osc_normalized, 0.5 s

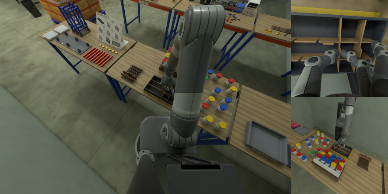R 490 -41 69, -5 -8 -100, -54 -84 9, 0, tips 0 -12 176, 30 95 176, 0 11 178, -30 96 176. Base. Camera 3 157 858, 45 0 -89, 0 -100 0

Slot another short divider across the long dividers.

[0.028, 0.058, 0.158, 0.007, -0.001, 0.087, 0.84, 0.000, -0.039, 0.002, 0.000, 0.109, -0.062, 0.000, 0.045, 0.003, 0.000, 0.112, -0.065, 0.000, 0.000, 0.000]
